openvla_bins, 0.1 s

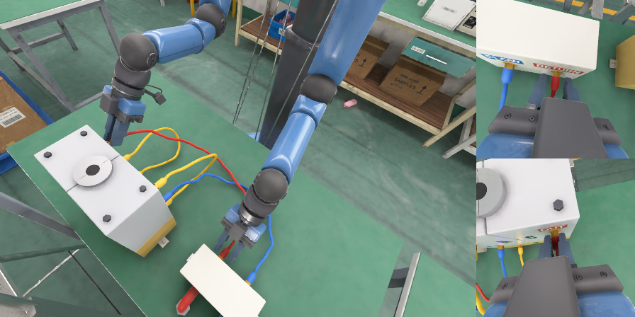R -320 -51 555, -46 81 36, -77 -56 29, 15. L -32 242 563, -47 81 34, -77 -57 28, 34. Base. Camera 663, 8 -54 -84

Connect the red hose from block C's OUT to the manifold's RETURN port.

127 129 126 128 128 128 0 126 132 129 129 129 128 92 128 128 128
